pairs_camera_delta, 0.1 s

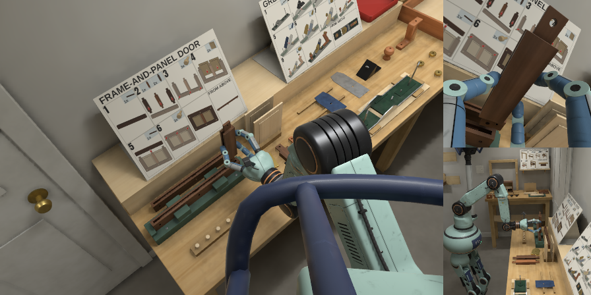R 34 -13 1036, -63 -60 49, 77 -56 30, 48, tips 0 -33 147, 27 16 147, -27 17 147. Base. Camera 1890, -10 -56 -82

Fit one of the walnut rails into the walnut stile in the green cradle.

position x=+2 y=+1 z=+1 rotation rx=+0.0 ry=+0.2 rz=+0.2 grip=-15 thumb thumb_x=+0 thumb_y=+14 thumb_z=-5 index index_x=-5 index_y=-10 index_z=-3 middle middle_x=+5 middle_y=-10 middle_z=-3 | base forward=+0 left=+0 turn_left=+0.0
